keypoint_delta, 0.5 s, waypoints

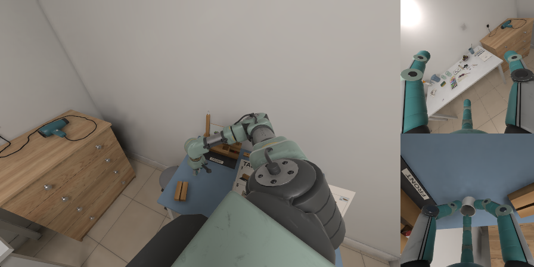R -14 732 493, 5 98 20, -96 10 -26, 27, tips 0 -20 146, 20 11 146, -19 11 147. L -538 124 -397, -76 30 57, 61 4 79, 142, tips 0 82 147, 71 -41 147, -71 -41 147. Base. Head -48 43. Camera 794, 0 68 73, 100 0 0

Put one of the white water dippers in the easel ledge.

R525420532492499506517497517t500506498i492495497m508495497 L500500500 B500500500 E500500
